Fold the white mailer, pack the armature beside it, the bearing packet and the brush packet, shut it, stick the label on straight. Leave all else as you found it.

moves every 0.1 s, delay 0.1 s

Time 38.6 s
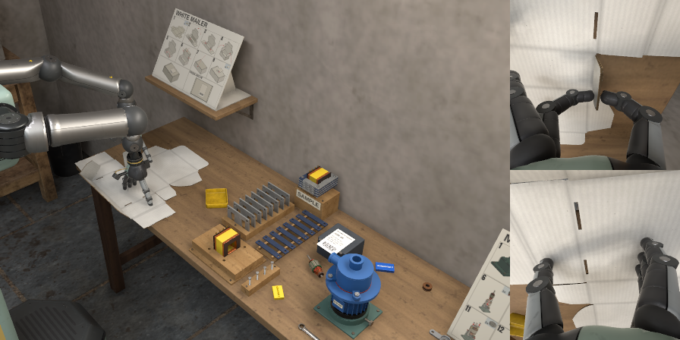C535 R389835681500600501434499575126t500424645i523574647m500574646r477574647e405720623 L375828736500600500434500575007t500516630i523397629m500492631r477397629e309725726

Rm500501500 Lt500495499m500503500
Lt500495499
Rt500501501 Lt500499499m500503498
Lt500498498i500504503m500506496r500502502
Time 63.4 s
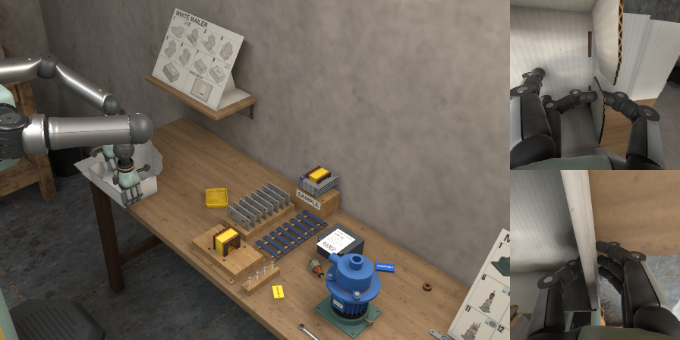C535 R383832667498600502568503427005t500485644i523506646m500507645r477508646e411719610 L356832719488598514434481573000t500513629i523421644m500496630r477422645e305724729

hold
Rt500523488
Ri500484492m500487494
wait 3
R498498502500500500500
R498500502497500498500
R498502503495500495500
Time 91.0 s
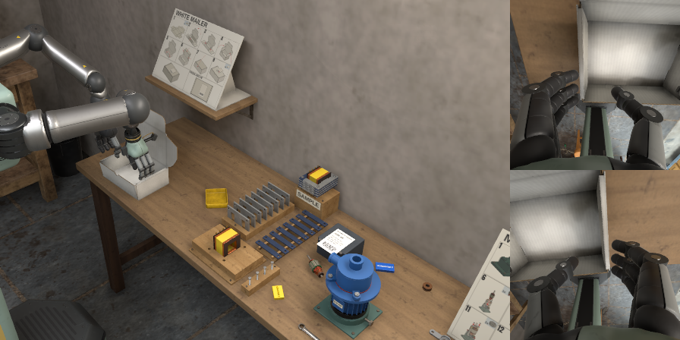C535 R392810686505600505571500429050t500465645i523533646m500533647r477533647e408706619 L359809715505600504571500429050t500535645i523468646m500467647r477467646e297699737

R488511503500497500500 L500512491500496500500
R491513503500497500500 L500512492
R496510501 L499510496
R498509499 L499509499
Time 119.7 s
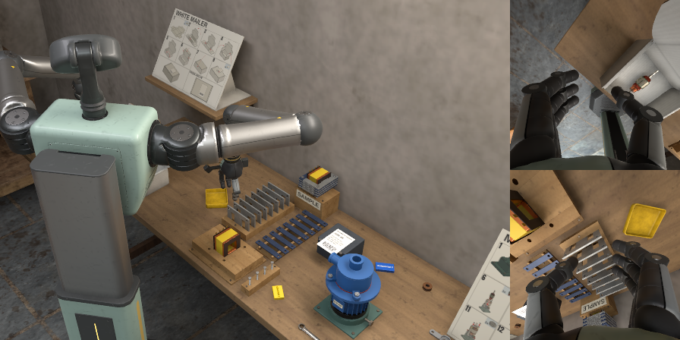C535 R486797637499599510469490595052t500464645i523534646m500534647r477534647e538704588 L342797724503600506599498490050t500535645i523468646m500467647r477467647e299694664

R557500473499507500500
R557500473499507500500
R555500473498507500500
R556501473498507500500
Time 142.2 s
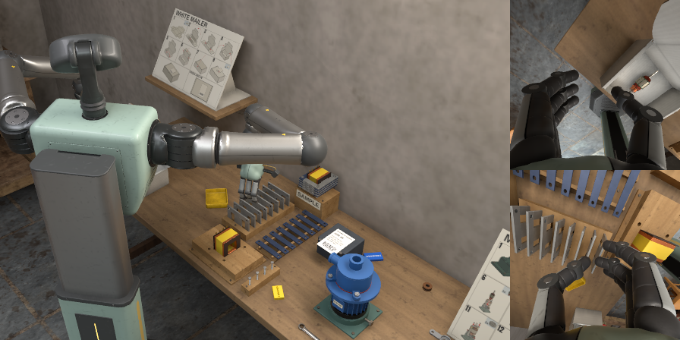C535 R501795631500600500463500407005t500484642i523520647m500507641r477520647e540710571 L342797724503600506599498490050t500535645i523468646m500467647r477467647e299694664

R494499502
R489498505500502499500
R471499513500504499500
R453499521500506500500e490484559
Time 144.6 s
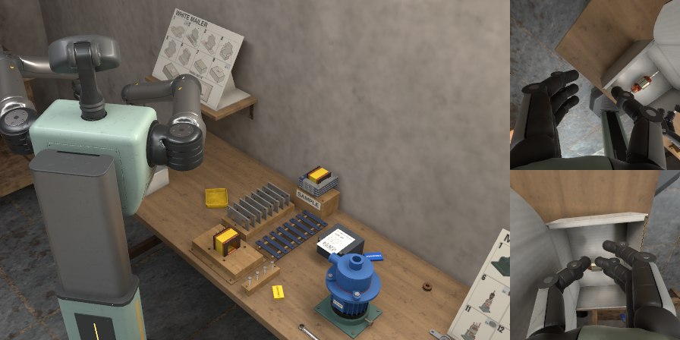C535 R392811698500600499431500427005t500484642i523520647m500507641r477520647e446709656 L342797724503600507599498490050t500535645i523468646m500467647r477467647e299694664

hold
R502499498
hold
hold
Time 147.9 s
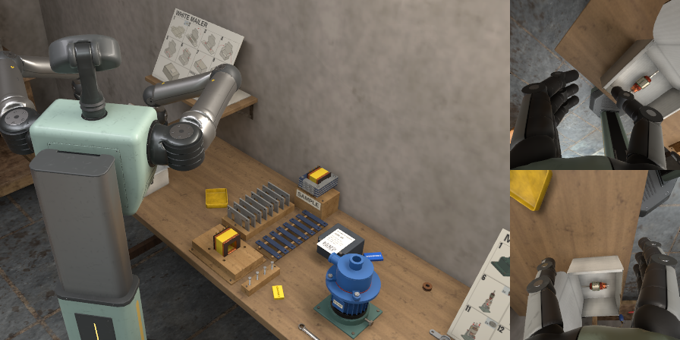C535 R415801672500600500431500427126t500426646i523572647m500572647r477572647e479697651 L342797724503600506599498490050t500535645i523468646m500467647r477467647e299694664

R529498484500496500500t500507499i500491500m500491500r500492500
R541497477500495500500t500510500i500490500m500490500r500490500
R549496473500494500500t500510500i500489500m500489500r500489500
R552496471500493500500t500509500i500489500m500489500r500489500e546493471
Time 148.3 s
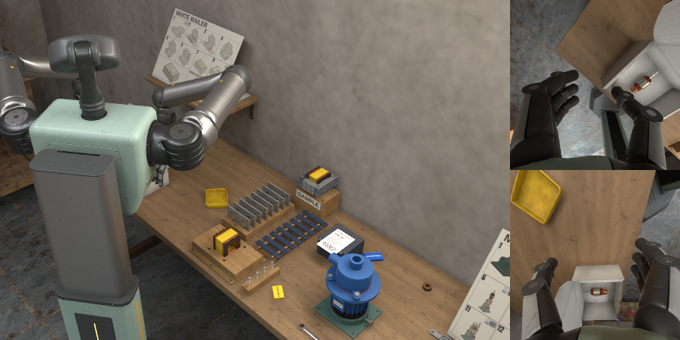C535 R426800667500600500435500424114t500432645i523565647m500564647r477565647e490696647 L342797724503600506599498490050t500535645i523468646m500467647r477467647e299694664

R553496470500492500500t500507500i500489500m500489500r500489500e548493465
R553496471499492500500t500506499i500489500m500489500r500489500e546496461
R554497471499493500500t500506499i500489500m500488500r500489500e545499455
R553497471500493500500t500507499i500488500m500488500r500489500e541501451
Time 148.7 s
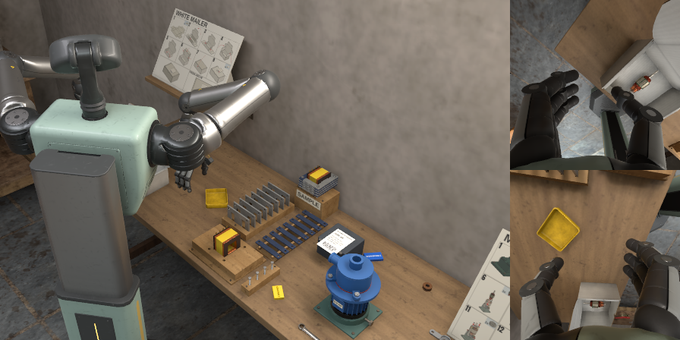C535 R450798655500600500444500417092t500441646i523552647m500551647r477551647e512693631 L342797724503600506599498490050t500535645i523468646m500467647r477467647e299694664

R553497471500493500500t500509500i500488500m500488500r500489500
R554498471499493499500t500510500i500489500m500495500r500489500
R553499471499493499500t500510500i500495500m500495500r500495500
R554499473500493500500t500510500i500496500m500496500r500495500
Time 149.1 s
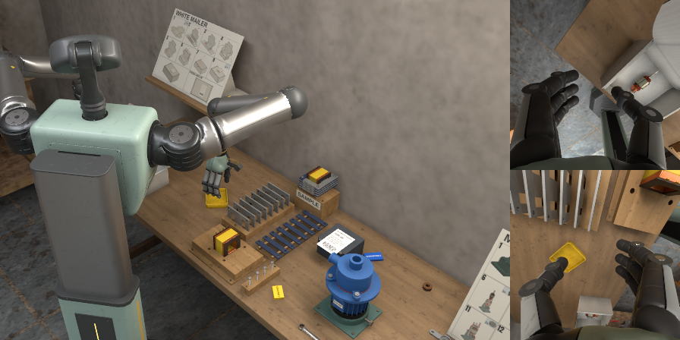C535 R474798643500600500454500411071t500449645i523538647m500538647r477539647e530695607 L342797724503600506599498490050t500535645i523468646m500467647r477467647e299694664

R553500474500493500500t500510500
R554500473500493499500t500505500i500499500m500499500r500499500
R554500474500493499500t500507499i500495499m500495499r500495499
R553501475500493500500t500501500i500499500m500499500r500499500
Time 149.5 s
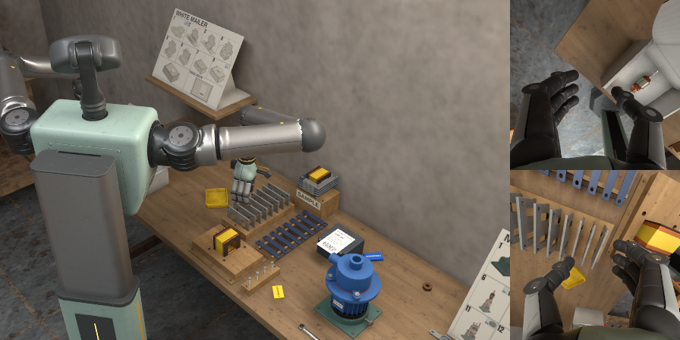C535 R498798632500600501464500407058t500459645i523535647m500535647r477535647e540705575 L342797724503600506599498490050t500535645i523468646m500467647r477467647e299694664

R553501474499493499500t500504500e495516452 Le503502501
R555500473499493499500t500508499i500497500m500497500r500497500e494506459
R555499474500493499500t500516497i500492499m500492499r500492499e493498466
R555500475500493499500t500501500i500501500m500501500r500501500e494492473
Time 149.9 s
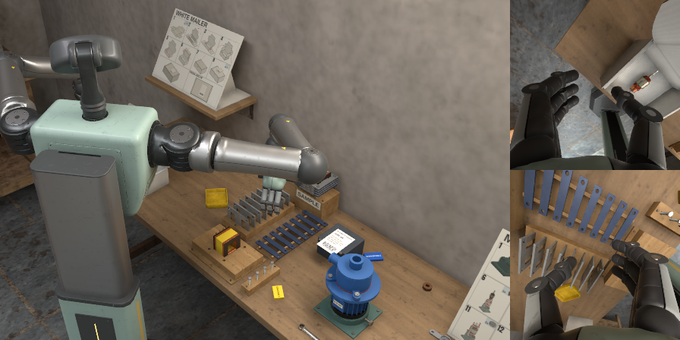C535 R522798621499600500474500404052t500463645i523533647m500533646r477533647e538712552 L342797724503600506599498490050t500535645i523468646m500467647r477467647e299695664

R554501475500492499500e495485482 Le503501501
R554502478500492499500e497482491 Le503501501
R555502481500493499500e499483499
R557504485500493499500e502487507
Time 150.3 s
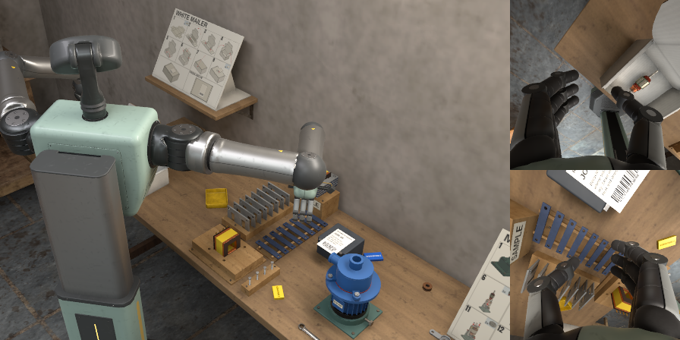C535 R547799611499600500485500401049t500466644i523533647m500533646r477533647e536707542 L342797724503600507599498490050t500535645i523468646m500467647r477467647e299694664

R557507487500493499500
R557508488500493499500
R557507489501493499500
R556507489501493499500
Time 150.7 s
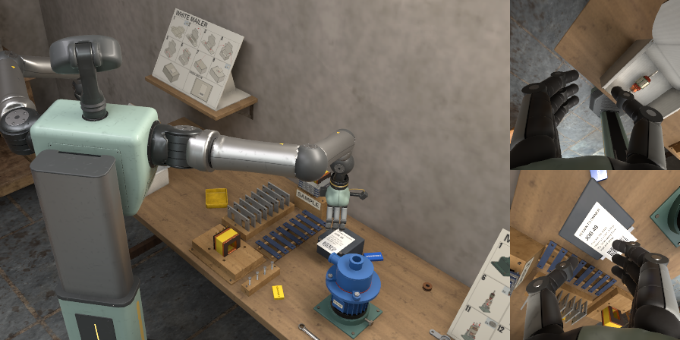C535 R573802605499600500495500400052t500465645i523534647m500534646r477534647e537704547 L342797724503600507599498490050t500535645i523468646m500467647r477467647e299694664

R553507488500493499500
R544510491500494499500
R534514494500496499500
R527519495500497499500
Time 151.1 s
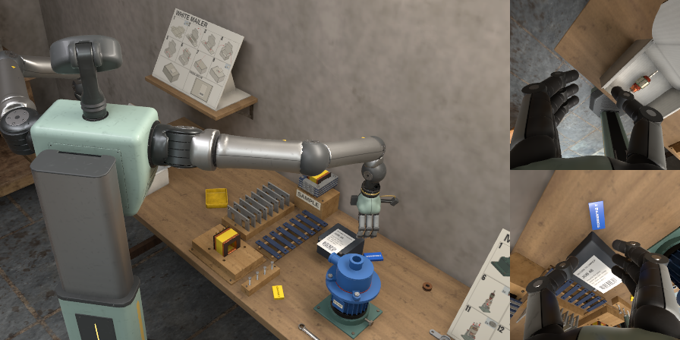C535 R597807601499600501505501400052t500465645i523534647m500534646r477534647e539710561 L342797724503600507599498490050t500535645i523468646m500467647r477467647e299694664

R521529496499498499500e496526551
R515537499499498499500e492532553
R511537502e487538544
R504532502500499498500e488535526
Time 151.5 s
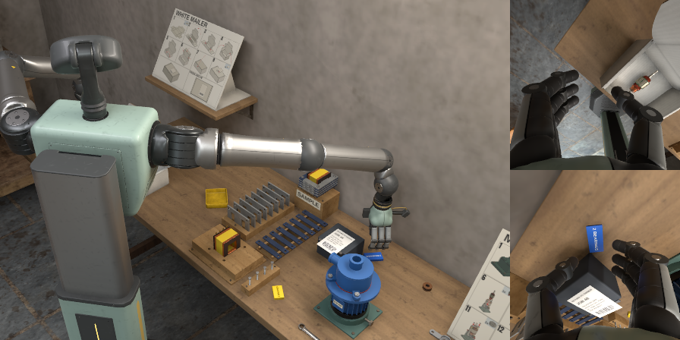C535 R606820600499600500509500400052t500465645i523534647m500534646r477534647e538722582 L342797724503600507599498490050t500535645i523468646m500467647r477467647e299694664

R500519499
hold
hold
hold
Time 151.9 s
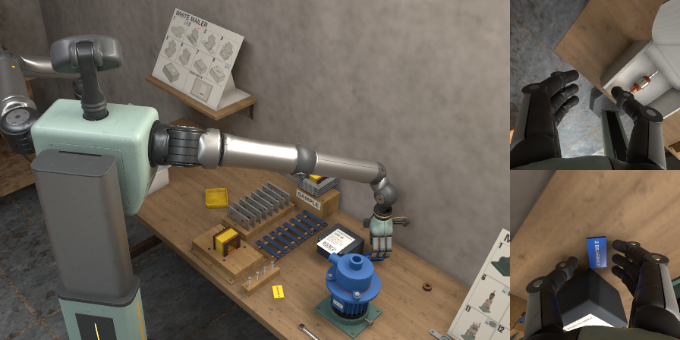C535 R608829600500600500510500400052t500465645i523534647m500534646r477534647e535731588 L342797724503600507599498490050t500535645i523468646m500467647r477467647e299694664

hold
hold
R497499500
R495498500
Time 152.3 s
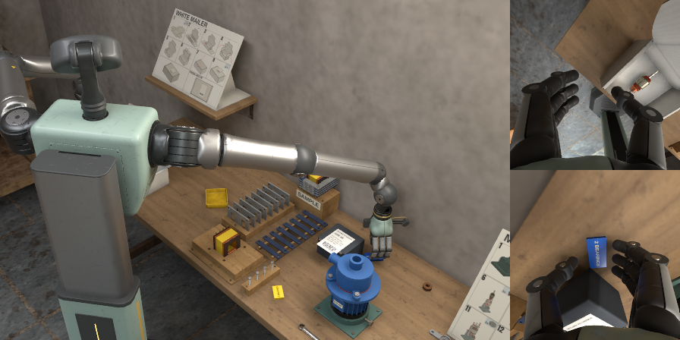C535 R608829600500600500510500400052t500465645i523534647m500534646r477534647e535731588 L342797724503600506599498490050t500535645i523468646m500467647r477467647e299694664

hold
hold
hold
hold
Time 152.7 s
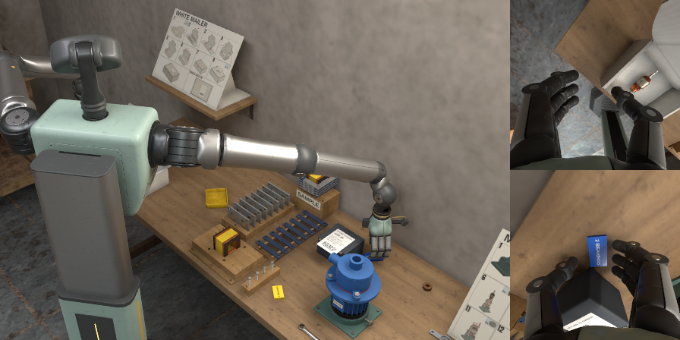C535 R607829601500600500510500400052t500465645i523534647m500534646r477534647e535730587 L342797724503600507599498490050t500535645i523468646m500467647r477467647e299694664

R498504498500501500500
R498509497
R499511498
R498511499
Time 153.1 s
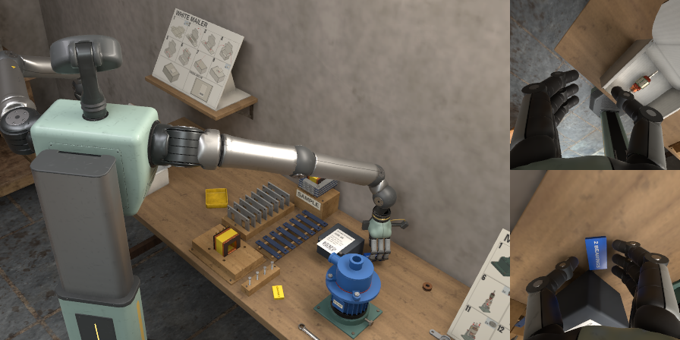C535 R607831600500600500509500400052t500465645i523534647m500534646r477534647e534732588 L342797724503600507599498490050t500535645i523468646m500467647r477467647e299694664

R498510499
R498508499
R498504499
R498504499
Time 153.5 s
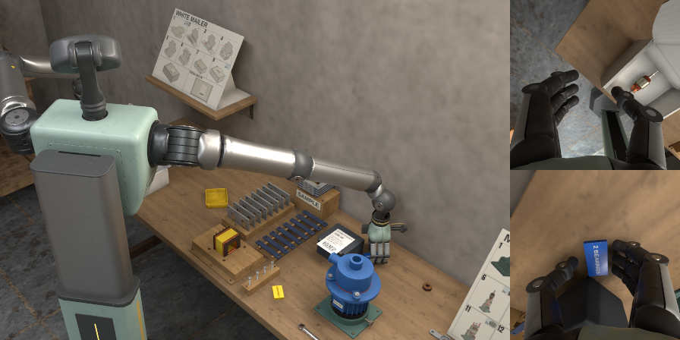C535 R607835600500600500509500400052t500465645i523534647m500534646r477534646e533736589 L342797724503600507599498490050t500535645i523468646m500467647r477467647e299694664

hold
R498504500
Rt500501500i500498500m500499500r500499500
R498502500t500505500i500495500m500495500r500495500
R498501500t500508500i500491500m500491500r500492500
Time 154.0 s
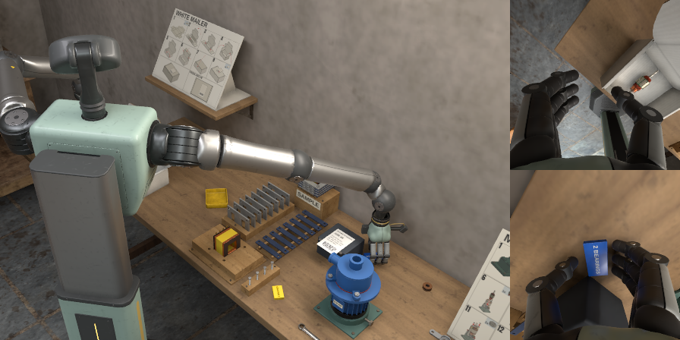C535 R607835600500600500509500400052t500465645i523534646m500534646r477533646e533737589 L342797724503600507599498490050t500535645i523468646m500467647r477467647e299694664

R498500499t500512500i500489500m500489500r500488500
R498500499t500512500i500488500m500488500r500488500
Rt500512500i500495500m500495500r500494500
Rt500505500i500495500m500495500r500496500
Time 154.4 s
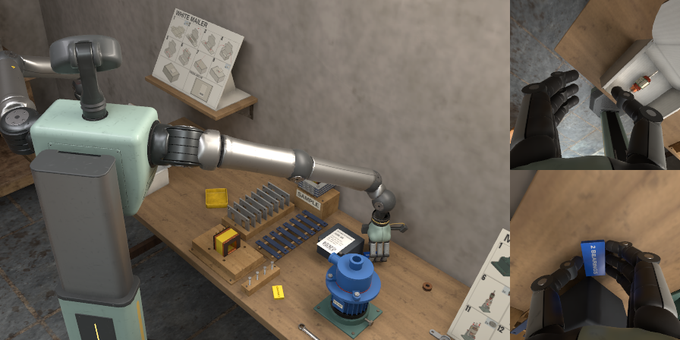C535 R607835600500600500509500400032t500473645i523523647m500523647r477523647e533736588 L342797724503600506599498490050t500535645i523468646m500467647r477467647e299694664

Rt500502500i500499500m500499500r500499500
R498501498t500507498i500496499m500496499r500496499
Rt500512496i500494498m500494498r500494498
Rt500513496i500493498r500493498
R499497498t500514496i500492498m500493498r500493498
R499493498
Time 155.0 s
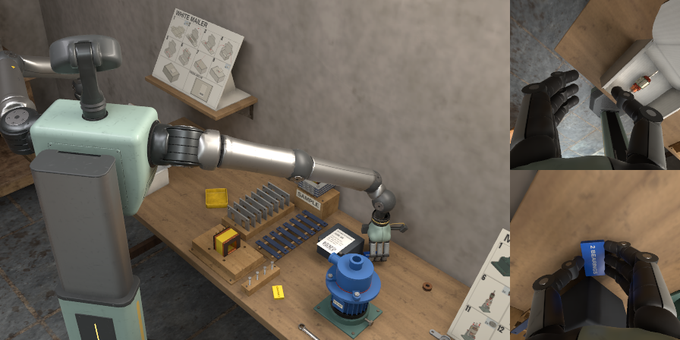C535 R607835600500600500509500400030t500474645i523522647m500522646r477522646e533736588 L342797724503600507599498490050t500535645i523468646m500467647r477467647e299694664

R500486499m500493498r500493498
R501480499
R501479499
R501481499
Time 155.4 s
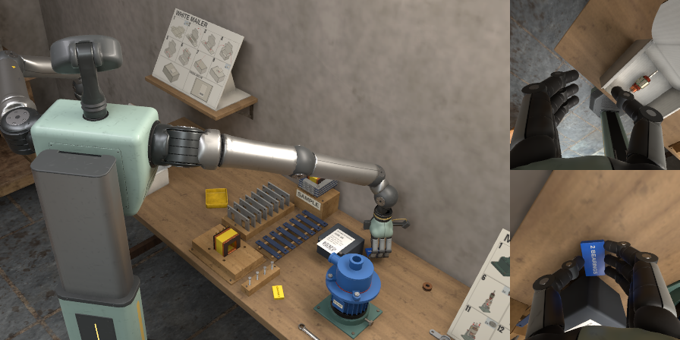C535 R608830600500600500509500400029t500475645i523521647m500522646r477522646e534733588 L343797724503600507599498490050t500535645i523468646m500467647r477467647e299694664

R500488499
hold
hold
hold
R496483498e506483492
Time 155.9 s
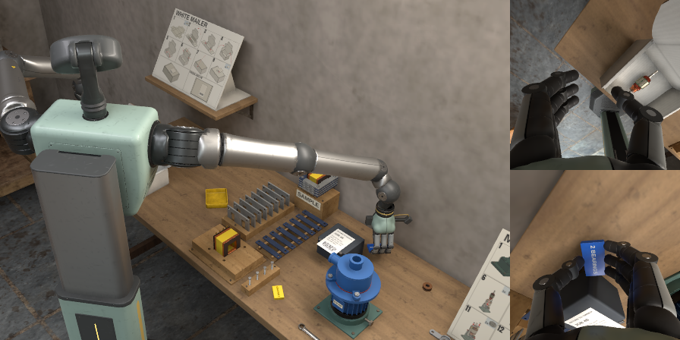C535 R609826600500600500509500400029t500475645i523521647m500522646r477522646e535730589 L342797724503600507599498490050t500535645i523468646m500467647r477467647e299694664

R492468497500501500500e512466478
R485460496e513459458
R478459498500501501500e507464450
R471463500500502501500
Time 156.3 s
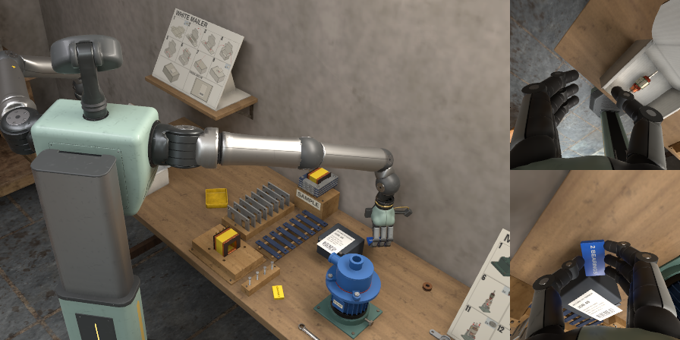C535 R607815600500600500508500400029t500475645i523521647m500522646r477522646e539718577 L343797724503600506599498490050t500535645i523468646m500467647r477467647e299694664

R462473504500503501500
R455479507500504500500
R448486510500505500500
R442489512501507501500e493488472 Le502501501
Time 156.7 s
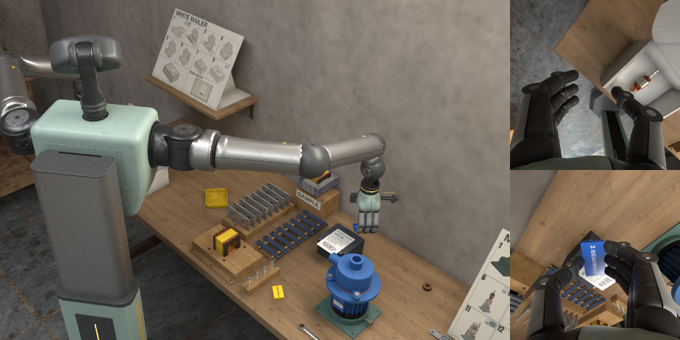C535 R592802601501600500504500400029t500475645i523521647m500522646r477522646e539709554 L342797724503600507599498490050t500535645i523468646m500467647r477467647e299694664

R438491513501508501500e494482480 Le502501501
R437493513500507501500e495479487
R437493514500507501500e497481495
R438494516500508502500e499488500
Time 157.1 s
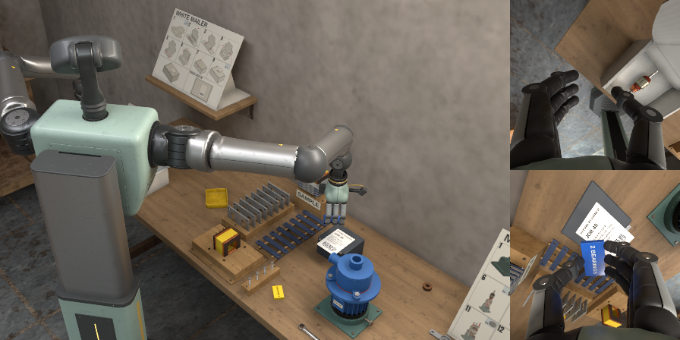C535 R566798606502600500493500400029t500475645i523521647m500522646r477522646e536702543 L342797724503600507599498490050t500535645i523468646m500467647r477467647e299694664

R438496519500508502500e502497508
R440498521500508501500e505502515
R441498524500507501500
R442499524500507501500
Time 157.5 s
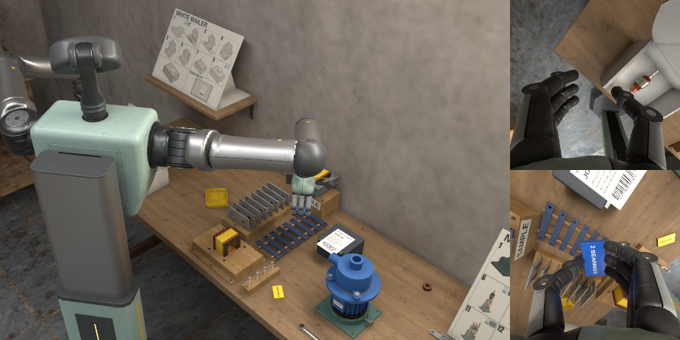C535 R539796614501600500481500402029t500475645i523521647m500522646r477522646e536699545 L342797724503600507599498490050t500535645i523468646m500467647r477467647e299694664

R442499525500508501500
R449498522500507501500
R468499513500504500500
R484499506500502500500
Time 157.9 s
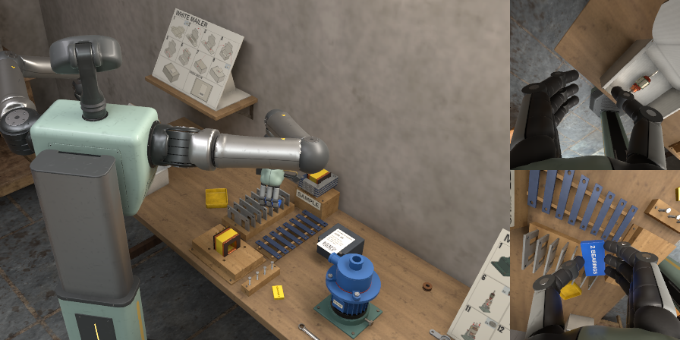C535 R515795624500600500471500404029t500475645i523521647m500522646r477522646e539706558 L342797724503600506599498490050t500535645i523468646m500467647r477467647e299694664

R490500503501502501500
R490500503
R490500503500501501500
R490499504
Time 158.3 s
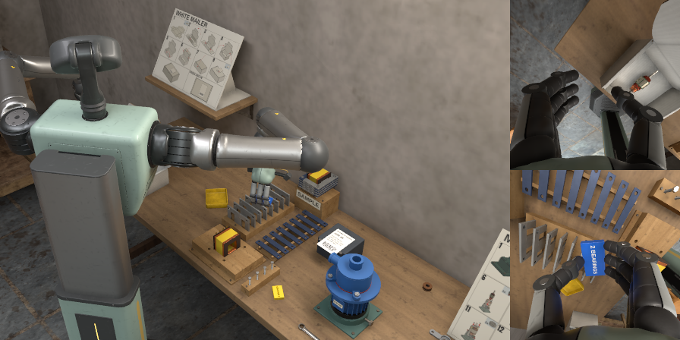C535 R510795627500600501468501405029t500475645i523521647m500522646r477522646e540709562 L342797724503600507599498490050t500535645i523468646m500467647r477467647e299694664

R490498504500501500500e501505512
R490498503500501499500
R490499503
R490499503500501500500
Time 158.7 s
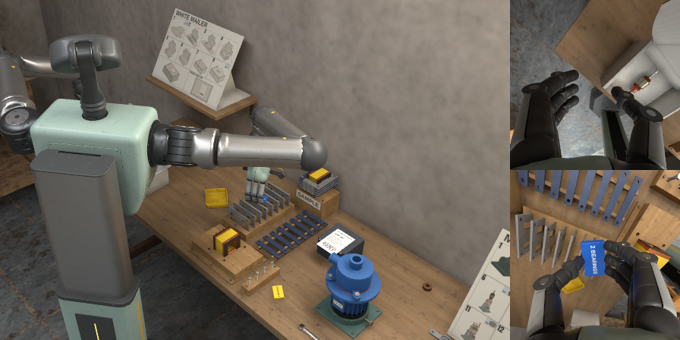C535 R506795629500600501466500406029t500475645i523521647m500522646r477522646e540710566 L342797724503600506599498490050t500535645i523468646m500467647r477467647e299694664

R490498504499502500500
R488498504499502500500e500491519 Le502501500
R472498513500504499500e499489536
R452498521500506499500e494488560
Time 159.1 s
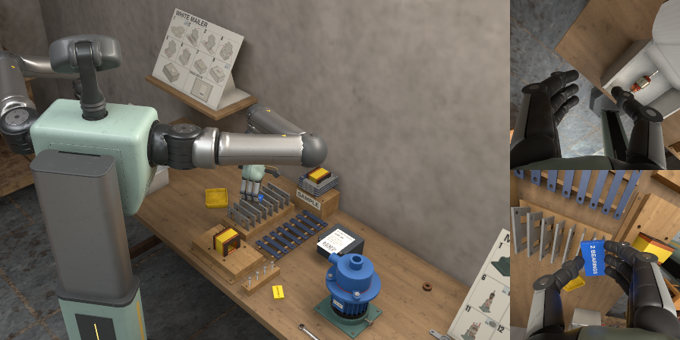C535 R502795630500600500465500406029t500475645i523521647m500522646r477522646e540709571 L342797724503600507599498490050t500535645i523468646m500467647r477467647e299694664

R444499526500507500500e487480571
R442500527500508500500e478473575
R445499527500508500500e471476572
R445501528500507500500e464487569
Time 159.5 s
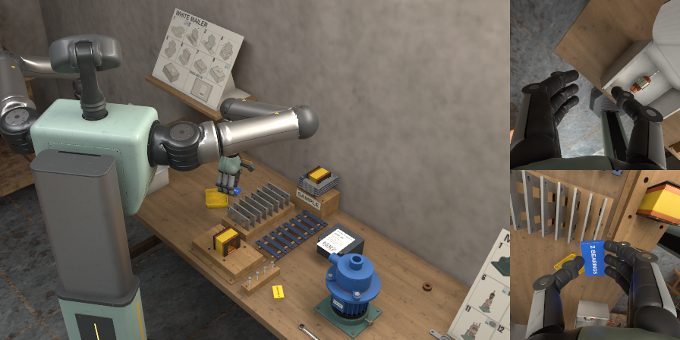C535 R479795641500600500455500411029t500475645i523521647m500522646r477522646e534701600 L342797724503600507599498490050t500535645i523468646m500467647r477467647e299694664

R445503529501507501500e461495562
R446504530501507501500
R447504531500507500500
R447505531500507500500
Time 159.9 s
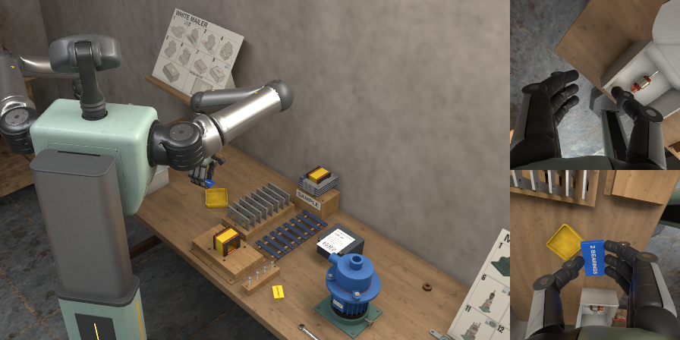C535 R455797654500600500445500416029t500475645i523521647m500522646r477522646e517697627 L342797724503600507599498490050t500535645i523468646m500467647r477467647e299694664

R447505530501507501500e448498539
R447505531501507501500e446493534
R448506532501506500500e444500530
R450507532501505500500e445508525
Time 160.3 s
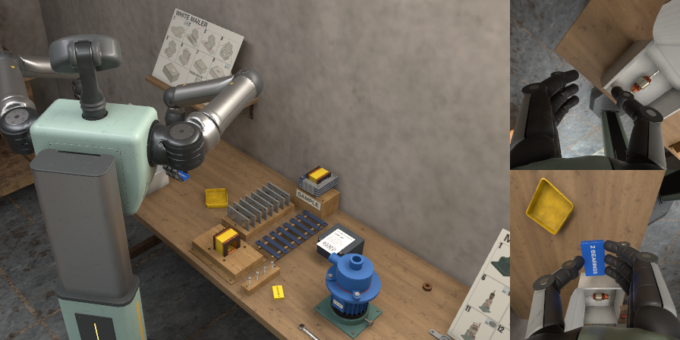C535 R431799667500600499436500423029t500475645i523521647m500522646r477522646e493697645 L342797724503600507599498490050t500535645i523468646m500467647r477467647e299694664

R453510534501504501500
R454513536501503501500
R459515537
R462517536
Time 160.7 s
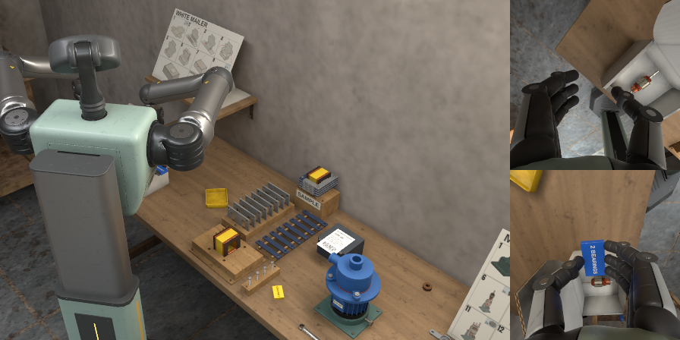C535 R408804683500600499431500427029t500475645i523521647m500522646r477522646e469701654 L342797724503600507599498490050t500535645i523468646m500467647r477467647e299694664

R467515532
R474511526
R487506515
R497501504
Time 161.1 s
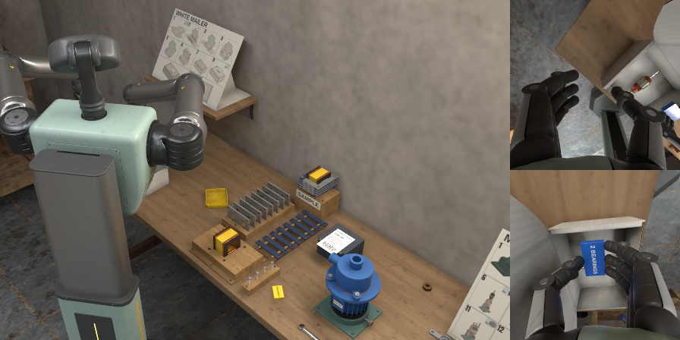C535 R393811697500600499431500427029t500475645i523521647m500522646r477522646e446709656 L342797724503600507599498490050t500535645i523468646m500467647r477467647e299694664

hold
hold
hold
hold
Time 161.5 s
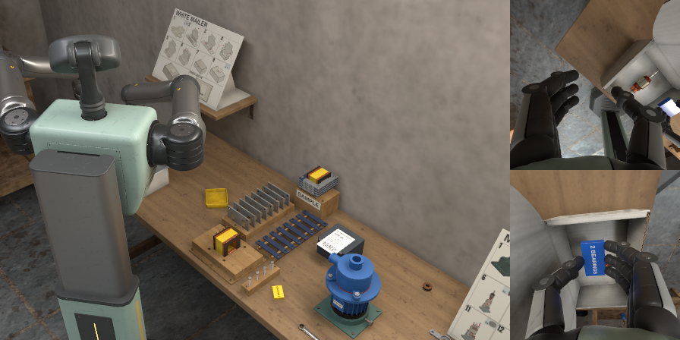C535 R392811699500600500431500427029t500475645i523521647m500522646r477522646e445709656 L342797724503600507599498490050t500535645i523468646m500467647r477467647e299694664

R501500498
R503500498
R504500498
hold
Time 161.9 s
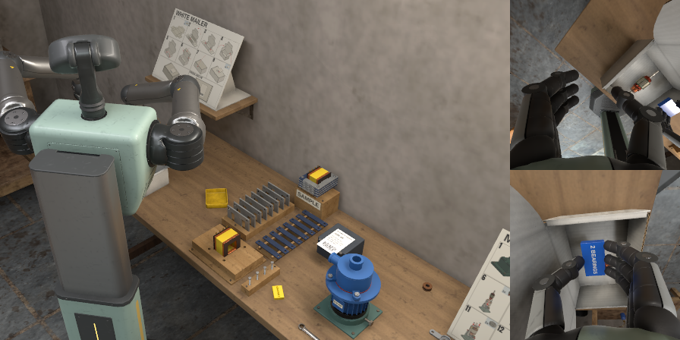C535 R392812698500600500431500427029t500475645i523521647m500522646r477522646e445709656 L342797724503600506599498490050t500535645i523468646m500467647r477467647e299694664

hold
hold
R500513498
R499527497
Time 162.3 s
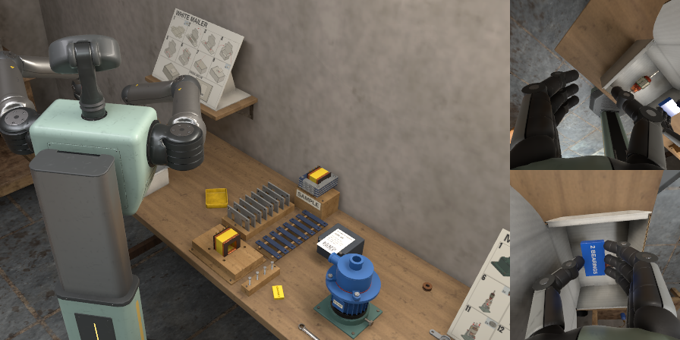C535 R392812699500600500431500427029t500475645i523521647m500522646r477522646e446709656 L342797724503600506599498490050t500535645i523468646m500467647r477467647e299694664

R498534497
R499534498
R500531498
R501525498
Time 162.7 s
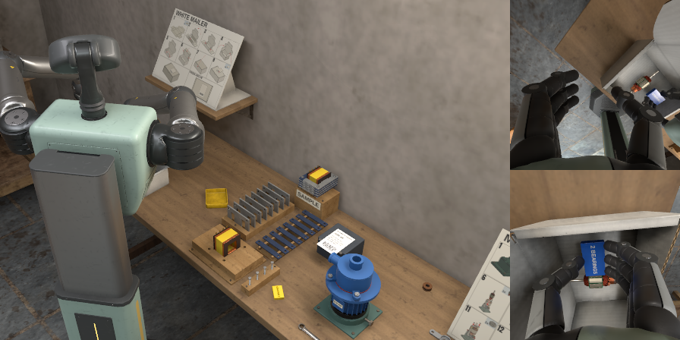C535 R391826698500600500431500427029t500475645i523521647m500522646r477522646e441719655 L342797724503600506599498490050t500535645i523468646m500467647r477467647e299694664

R501518499
R501513499
hold
R502505498
